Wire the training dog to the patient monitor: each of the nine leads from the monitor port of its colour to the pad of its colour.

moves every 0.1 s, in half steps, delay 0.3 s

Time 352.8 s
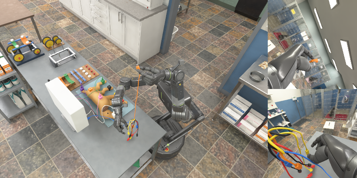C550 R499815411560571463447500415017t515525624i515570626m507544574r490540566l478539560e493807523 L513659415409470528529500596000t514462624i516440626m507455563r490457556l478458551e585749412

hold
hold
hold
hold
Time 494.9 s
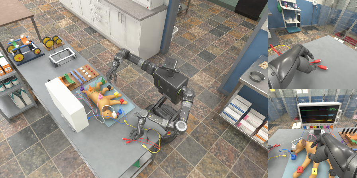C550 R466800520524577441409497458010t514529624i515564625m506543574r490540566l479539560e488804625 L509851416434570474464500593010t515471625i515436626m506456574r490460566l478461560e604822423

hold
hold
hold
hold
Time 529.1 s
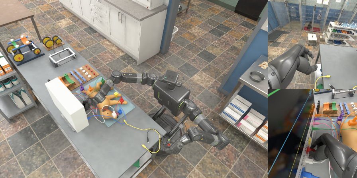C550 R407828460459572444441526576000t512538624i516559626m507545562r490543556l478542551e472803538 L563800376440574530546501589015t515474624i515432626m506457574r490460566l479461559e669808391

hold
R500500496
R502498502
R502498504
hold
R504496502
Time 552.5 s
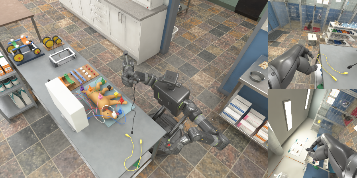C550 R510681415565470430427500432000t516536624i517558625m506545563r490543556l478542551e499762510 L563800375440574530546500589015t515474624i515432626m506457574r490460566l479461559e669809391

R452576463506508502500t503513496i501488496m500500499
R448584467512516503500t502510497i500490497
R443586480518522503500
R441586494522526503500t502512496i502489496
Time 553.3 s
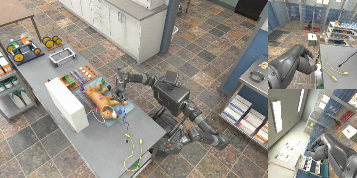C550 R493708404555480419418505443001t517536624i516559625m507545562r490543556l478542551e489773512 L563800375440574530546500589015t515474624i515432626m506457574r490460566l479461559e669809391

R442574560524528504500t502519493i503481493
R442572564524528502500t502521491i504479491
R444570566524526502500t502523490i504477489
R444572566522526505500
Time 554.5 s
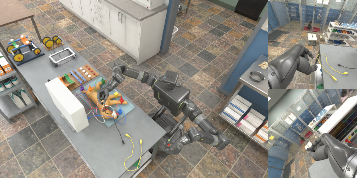C550 R455757434500527404401511503000t516536624i516558625m507545563r490543556l478542551e477783547 L563800375440574530546500589015t515474624i515432626m506457574r490460566l479461559e669808391

R444572562522528503500t503513496i499487495m500500499
R444572560522528503500t503511496i501489496
R442572560524528504500t502510497i501491497e499512520
R442572560524528504500e499512516
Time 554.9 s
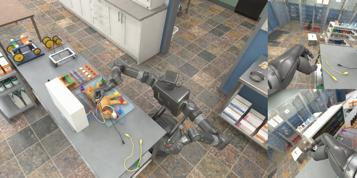C550 R443773446481542411403506523000t516536624i516558625m507545563r490543556l478542551e476786554 L563800375440574530546500589015t515474624i515432626m506457574r490460566l479461559e669808391

R442572562524528504500e499512514
R442574560522528503500t500511497
R444572558522528505500
R442574558522528505500
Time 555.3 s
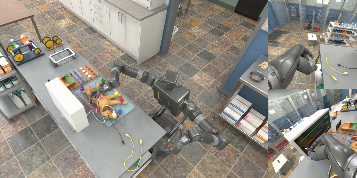C550 R430788458464554424409498542001t518535624i516559625m507545562r490543556l478542551e476789558 L563800375440574530546500589015t515474624i515432626m506457574r490460566l479461559e669808391

R441576556524528504500
R439576554524528502500
R441578544522528503500t501512496i502489496
R442578536520526505500t501511496i502490496
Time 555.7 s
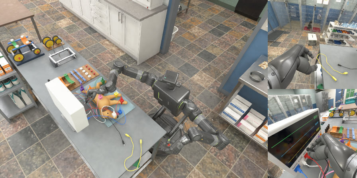C550 R419802469451563440418490556001t517536625i516559625m507545562r490543556l478542551e475793560 L563800375440574530546501589015t515474624i515432626m506457574r490460566l479461559e669808391

R453568517514518503500t500511496
R466550502506508502500
R482530495
R492516495
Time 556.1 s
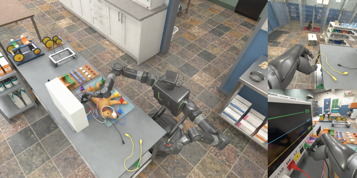C550 R405820480439570463431477569001t517536624i516559625m507545562r490543556l478542551e473798556 L563800375440574530546501589015t515474624i515432626m506457574r490460566l479461559e669808391

R498504496
hold
R500498502
hold
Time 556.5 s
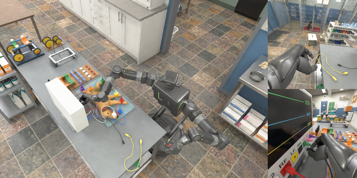C550 R400828480437571467434474571001t517536624i516559625m507545562r490543556l478542551e472801552 L563800375440574530546500589015t515474624i515432626m506457574r490460566l479461559e669808391

hold
hold
hold
R502496500
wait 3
R493498492504496498500
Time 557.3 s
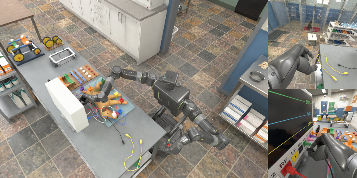C550 R400828480437571467434474571001t517536624i516559625m507545562r490543556l478542551e472801552 L563800375440574530546500589015t515474624i515432626m506457574r490460566l479461559e669808391

R489500483506492494500
R487500483504492496500
R491500489502496498500
R492498493
R493496492
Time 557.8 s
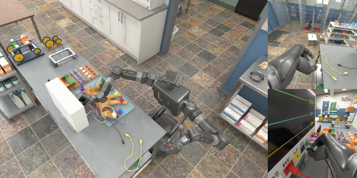C550 R398828477440573467431474568001t517536624i516559625m507545562r490543556l478542551e472800550 L563800375440574530546500589015t515474624i515432626m506457574r490460566l479461559e669808391

R493498492
R493498492t500511496i502488496m500500501
Rt501514495i502486495
Rt502516494i503483494
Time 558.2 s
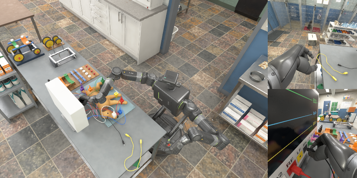C550 R396828475441573467431474567001t516536624i516559625m507545562r490543556l478542551e472800548 L563800376440574530546501589015t515474624i515432626m506457574r490460566l479461559e669808391

R498500496t503519493i503481493
Rt504521492i504479491
Rt505523491i505476490
R500500494t505524490i504474488
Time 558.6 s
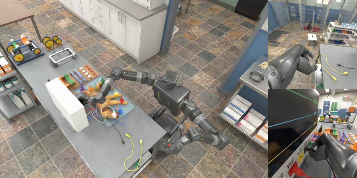C550 R396828475441573467431474567000t514537624i516559625m507545563r490543556l478542551e472800547 L563800376440574530546501589015t515474624i515432626m506457574r490460566l479461559e669808391

R499502488i503473487
R497502488t506525489i505474488
R495504484t507525489
R493506482
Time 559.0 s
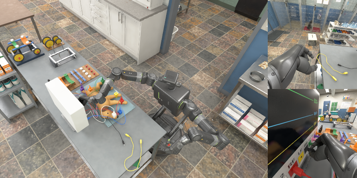C550 R396828475440573467431474567000t513537624i516559625m507545563r490543556l478542551e472800546 L563800375440574530546500589015t515474624i515432626m506457574r490460566l479461559e669808391

R493508482
R493508482
R495508480t505525489
R493510480
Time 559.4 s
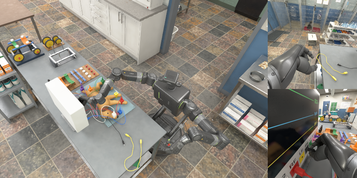C550 R395828474440573468431474568000t513538623i516559625m507545563r490543556l478542551e472800545 L563799376440574530546501589015t515474624i515432626m506457574r490460566l479461559e669808391

R491510483
R491510485
R493506486
hold
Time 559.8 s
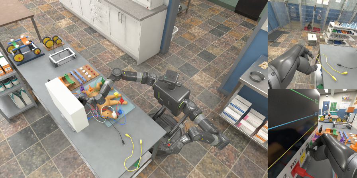C550 R395828474440573468432474568000t511539623i516560625m507545563r490543556l478542551e472801544 L563799376440574530546501589015t515474624i515432626m506457574r490460566l479461559e669808391

R495504482
R497504482
R497506484
hold
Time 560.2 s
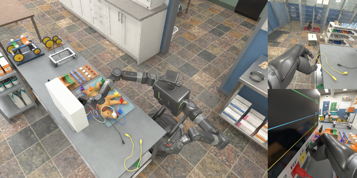C550 R395828473440573468432474568000t509539623i516560625m507545563r490543556l478542551e472801544 L563799376440574530546501589015t515474624i515432626m506457574r490460566l479461559e669808391

hold
R500504494500498500500t504512496i502486495
R502500502500500500500t500499500i500499500e500492502
R502498502i500501500
R502498502500500500500t500499500i500501500
R504500506498502502500t500499500i500501500
